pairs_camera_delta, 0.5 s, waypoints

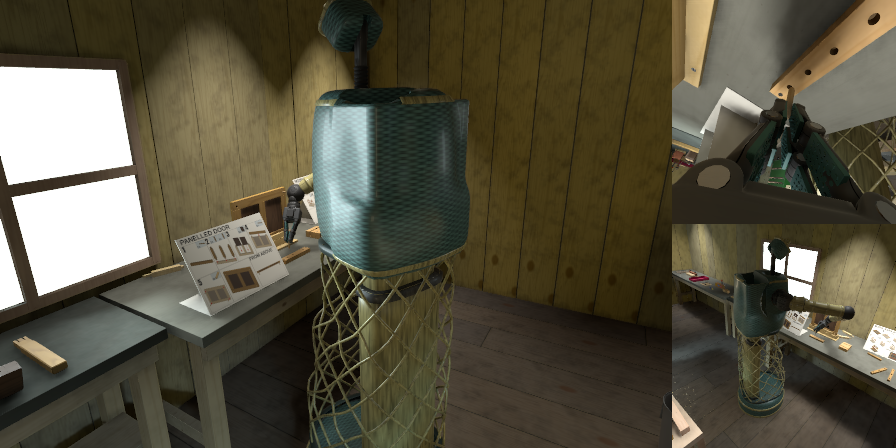R -223 69 1958, -12 95 -28, 98 8 -16, 7. Base. Camera 738, -4 -96 -29

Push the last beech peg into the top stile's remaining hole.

position x=-59 y=-84 z=-53 rotation rx=+26.0 ry=-19.7 rz=+4.6 grip=-7 | base forward=+0 left=+0 turn_left=+0.0
